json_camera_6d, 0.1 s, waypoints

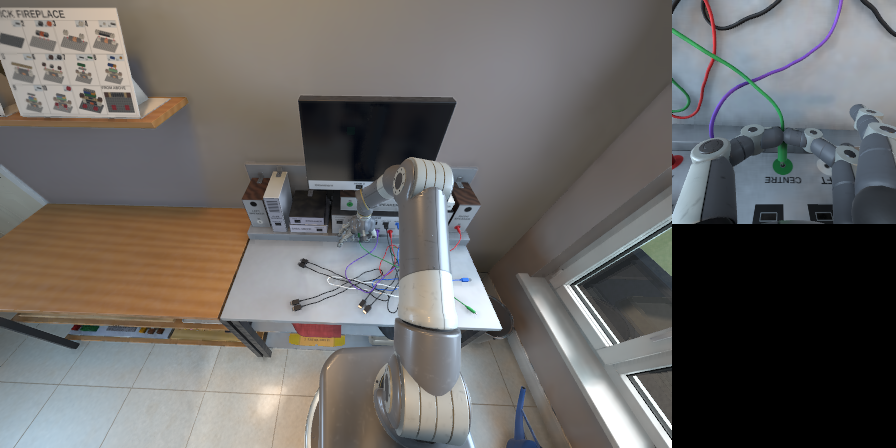R 112 77 1085, -3 63 77, -100 -4 -1, 0, tips 0 -13 158, 30 95 176, 0 8 161, -30 95 176. Base. Camera 921, 0 -68 -74
{"arm": {"position": [0.112, 0.077, 1.085], "rotation": [-0.027, 0.772, -0.634, -0.999, -0.041, -0.008], "gripper": 0.000, "thumb": [0.000, -0.013, 0.158], "index": [0.030, 0.095, 0.176], "middle": [0.000, 0.008, 0.161], "ring": [-0.030, 0.095, 0.176]}, "base": [0.000, 0.000, 0.000]}

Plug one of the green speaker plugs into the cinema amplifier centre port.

{"arm": {"position": [0.110, 0.072, 1.092], "rotation": [-0.026, 0.772, -0.635, -0.999, -0.044, -0.014], "gripper": 0.000, "thumb": [0.000, -0.001, 0.150], "index": [0.030, 0.095, 0.176], "middle": [0.000, -0.013, 0.147], "ring": [-0.030, 0.094, 0.176]}, "base": [0.001, 0.000, 0.000]}
